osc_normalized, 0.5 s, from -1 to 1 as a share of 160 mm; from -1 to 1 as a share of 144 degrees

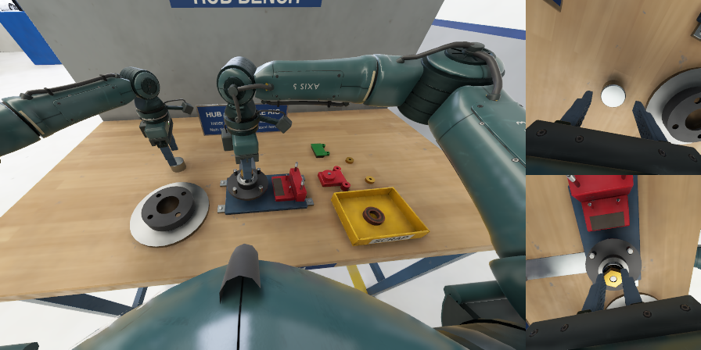R 430 6 101, 0 0 -100, -100 -10 -1, 26. L 566 238 59, 0 1 -100, -98 -19 0, 68. Base. Head -5 46. Camera 109 -7 412, 69 -6 -72, -9 -100 0

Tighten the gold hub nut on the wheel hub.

[0.000, -0.006, -0.008, -0.003, -0.002, 0.395, 0.15, 0.000, 0.000, 0.000, 0.000, 0.000, 0.000, -0.24, 0.000, 0.000, 0.000, 0.000, 0.000]
